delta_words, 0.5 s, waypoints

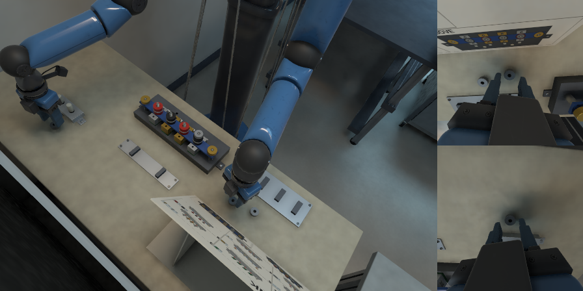R -413 748 532, 0 100 0, -92 0 40, 39. L 145 748 311, 0 100 0, -59 0 81, 39. Base. Camera 1588, 11 84 53, 99 -13 0

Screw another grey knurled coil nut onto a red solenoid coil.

L left 1 down 14 near 3 tipaway 0
